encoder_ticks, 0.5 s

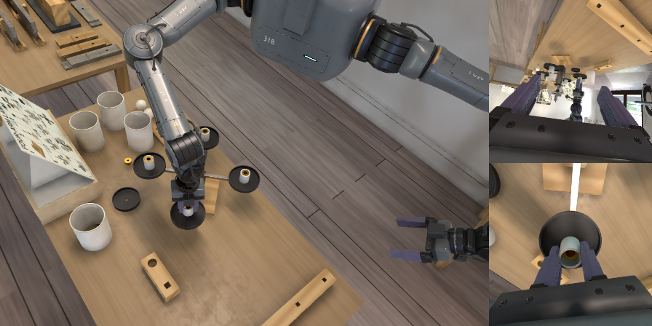R joints 78 14 -111 78 -65 -6 114, 482 -74 192, -1 0 -100, -65 76 0, 33. L joints 106 93 -129 83 -72 53 -6, 312 499 349, 7 -78 -62, 100 9 0, 94. Torso joints 561. Base. Camera 947 273 1145, -59 -24 -77, -51 85 12
2936,2209,786,2936,1313,1977,3344,33,3253,3104,580,2997,1232,2654,1978,94,561,0,0,2048

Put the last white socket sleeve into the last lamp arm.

2919,2202,781,2916,1329,1969,3332,53,3253,3104,580,2997,1232,2654,1977,94,561,0,0,2048
